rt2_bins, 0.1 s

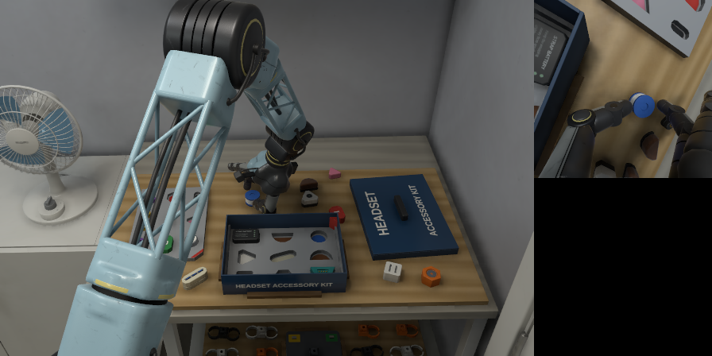R 708 -325 33, 22 26 -94, 95 16 27, 43, tips 0 3 166, 30 126 155, 0 70 178, -30 126 155. Base. Camera -302 -151 943, 77 -15 -63, -22 -98 -3

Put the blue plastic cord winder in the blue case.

0 128 128 128 128 128 128 183 128 128 128 128 128 128 128 128 128 128 128 128 128 128 128
